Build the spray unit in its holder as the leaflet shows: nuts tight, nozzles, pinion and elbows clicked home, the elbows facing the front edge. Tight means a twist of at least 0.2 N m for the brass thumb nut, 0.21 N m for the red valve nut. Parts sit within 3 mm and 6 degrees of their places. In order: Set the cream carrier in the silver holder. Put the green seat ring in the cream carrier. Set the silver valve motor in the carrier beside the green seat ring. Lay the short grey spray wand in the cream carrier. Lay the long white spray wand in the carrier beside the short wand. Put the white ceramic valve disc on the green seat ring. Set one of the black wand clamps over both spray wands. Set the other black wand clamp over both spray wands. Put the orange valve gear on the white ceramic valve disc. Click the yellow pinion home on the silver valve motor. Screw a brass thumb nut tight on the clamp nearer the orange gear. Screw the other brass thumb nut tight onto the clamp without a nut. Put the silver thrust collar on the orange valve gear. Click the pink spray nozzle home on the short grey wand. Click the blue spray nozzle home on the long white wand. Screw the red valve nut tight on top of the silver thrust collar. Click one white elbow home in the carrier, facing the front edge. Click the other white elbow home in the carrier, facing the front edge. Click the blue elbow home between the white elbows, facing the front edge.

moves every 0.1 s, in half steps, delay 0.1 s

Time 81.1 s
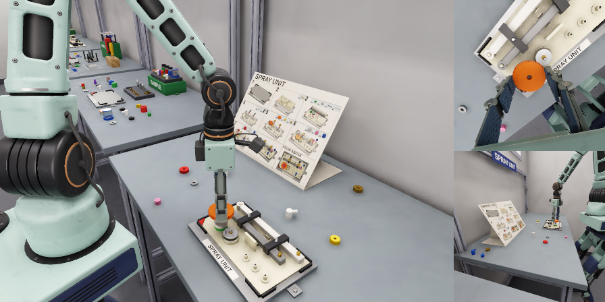C529 R491611385500600500506500400058e434474377

R500532500501500498500
R500530500
R500522500
R500510500
hold
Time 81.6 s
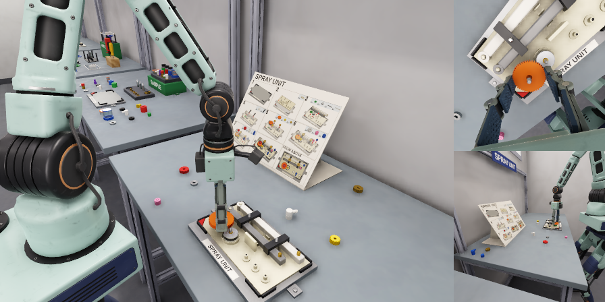C529 R491617385501600500506500400058e438476382

hold
R500506500500500500512
hold
hold
hold
R502486501
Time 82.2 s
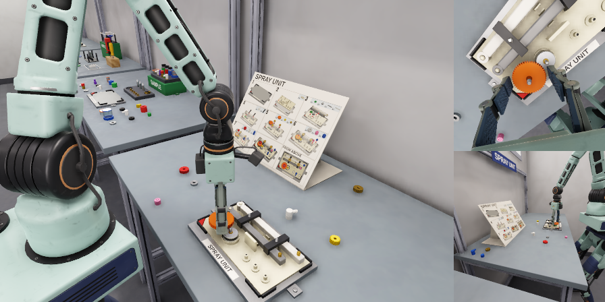C529 R491618385501600500506500400070e438477383

R506464500
R527456497500506500467
R560464491500514500500e513508516
R589480489499520502500
R601496487499522502500
